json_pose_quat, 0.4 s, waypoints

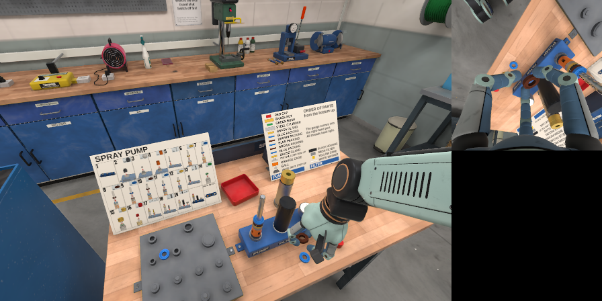R 330 15 162, 10 12 -99, 85 50 14, 27, tips 0 -19 144, 21 7 145, -21 9 146. Base. Camera 62 213 669, 78 2 -62, 3 -100 0
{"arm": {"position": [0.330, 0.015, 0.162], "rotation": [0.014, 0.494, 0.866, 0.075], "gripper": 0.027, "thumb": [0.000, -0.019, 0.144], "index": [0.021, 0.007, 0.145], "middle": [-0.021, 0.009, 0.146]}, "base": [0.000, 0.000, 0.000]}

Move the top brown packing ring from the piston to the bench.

{"arm": {"position": [0.331, 0.015, 0.062], "rotation": [0.006, 0.540, 0.841, 0.028], "gripper": 0.012, "index": [0.013, 0.008, 0.143], "middle": [-0.012, 0.008, 0.143]}}
